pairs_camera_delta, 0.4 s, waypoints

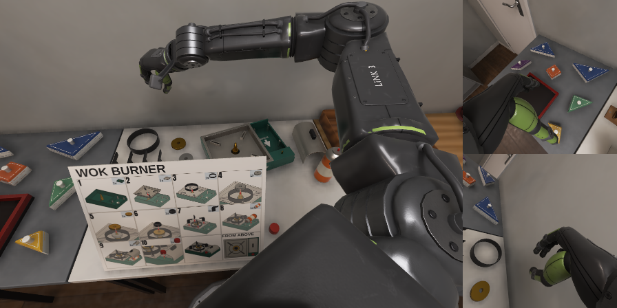R -213 -201 598, -19 32 93, -85 -53 2, 27, tips 15 24 124, 24 65 125, 6 66 125, -10 40 66, -21 39 60. L -615 23 358, 35 41 84, 88 15 -44, 96, tips 15 12 123, 21 -106 124, 4 -106 125, -13 -107 122, -28 -104 102. Base. Head -36 51. Camera 615, 0 -63 -78

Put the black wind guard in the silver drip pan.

R: position x=-47 y=+52 z=+73 rotation rx=-0.2 ry=+2.6 rz=-9.9 grip=-9 thumb thumb_x=+0 thumb_y=+8 thumb_z=+0 index index_x=+0 index_y=-3 index_z=-1 middle middle_x=+0 middle_y=-4 middle_z=+0 ring ring_x=+0 ring_y=+1 ring_z=+0 little little_x=+0 little_y=+0 little_z=+0 | L: position x=+0 y=+0 z=+0 | base forward=+0 left=+0 turn_left=+0.0
